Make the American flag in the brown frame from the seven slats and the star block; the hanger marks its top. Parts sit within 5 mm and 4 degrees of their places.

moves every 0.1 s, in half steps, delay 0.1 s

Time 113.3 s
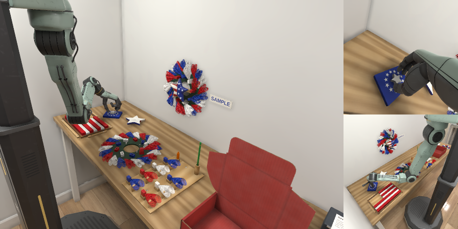C524 R399652608506600507583491555043t519525648i531587650m508587650r487549579e384615501

R500488496506452493500
R500488496506452493500
R500488496507452492500
R501488493508452494500
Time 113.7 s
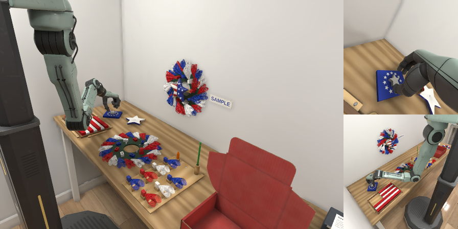C524 R399649608508599514556484581046t519524648i531588650m508588650r487549579e387619491

R501488493507452497500
R503486492507452497500
R503486492507454497500
R502488495505464497500
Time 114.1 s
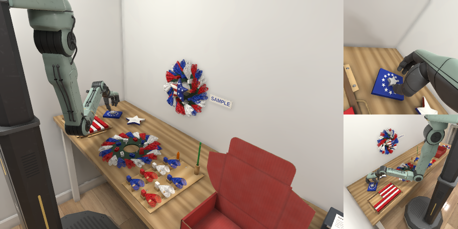C524 R399646606505597522522478595046t519524648i531588650m508588650r487549579e390621482

R503488496504474500500
R501492497503484501500
R501498497500492500500
R500500500
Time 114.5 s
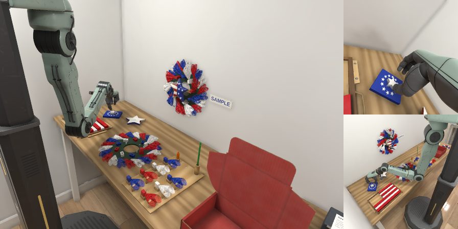C524 R399644606501597525505475597046t519524648i531588650m508588650r487549579e392621480

hold
R500500500500500500500
hold
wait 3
R500512504492500502500
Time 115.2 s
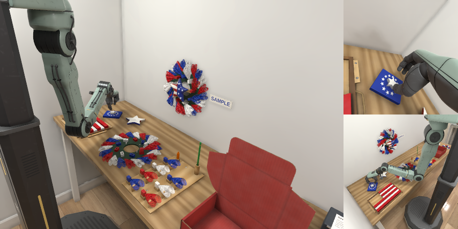C524 R399644606501597525504475597046t519524648i531588650m508588650r487549579e392621480

R501524511485500500500
R500532515480500500500
R500538515477500502500
R501536511480500500500
